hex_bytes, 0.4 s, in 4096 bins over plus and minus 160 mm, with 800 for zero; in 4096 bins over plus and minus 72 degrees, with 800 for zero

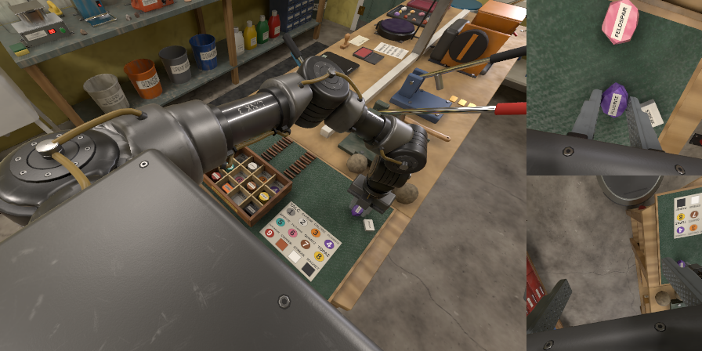R 340 271 -7, 0 100 0, -74 0 67, 110. L 301 648 321, 0 100 0, 74 0 -68, 31. Base. Head 42 55. Camera 686, 0 82 57, 100 0 0

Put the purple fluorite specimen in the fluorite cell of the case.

8008008008008008000007D679E5AB8007FE856C14800800800800800
